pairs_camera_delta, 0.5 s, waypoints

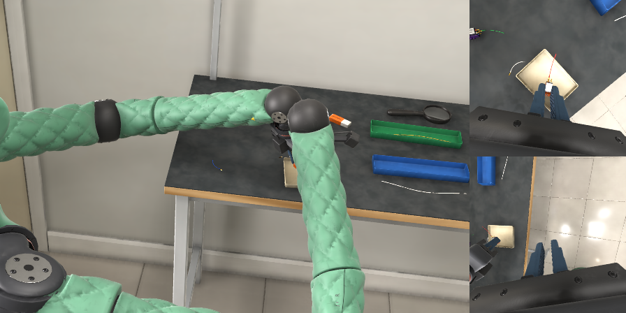R 190 58 1750, 19 63 75, 23 71 -66, 14. L 159 12 1978, 22 64 74, 55 54 -63, 11. Camera 2112, 7 -79 -61

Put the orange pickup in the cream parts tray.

R: position x=-2 y=-1 z=+0 | L: position x=-2 y=-1 z=+0 grip=-11
